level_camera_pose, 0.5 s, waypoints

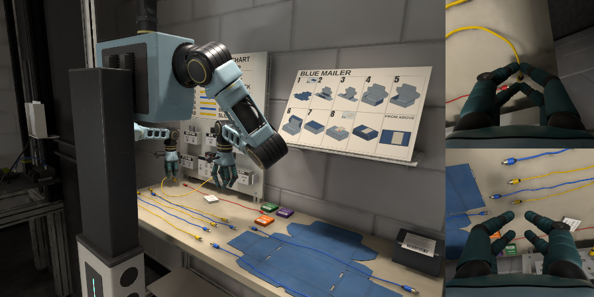R 14 363 1036, 0 100 0, -65 0 76, 15, tips 19 -16 131, 19 15 131, -19 16 131, -19 -15 131. L -270 456 1434, 0 100 0, -46 0 89, 0, tips 18 7 132, 19 -8 132, -19 -4 128, -19 5 129. Base. Camera 520, 0 21 98, 100 -2 0
R503591509500600500435500576015t500500500i500500500m500500500r500500500 L432614608500600500454500589000t500500500i500500500m500500500r500500500 B500500500

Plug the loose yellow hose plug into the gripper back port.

R504591509500600500435500576015i500499500r500499500 L429622605492599494443500582000t500478487i500532480m500521487r500479487
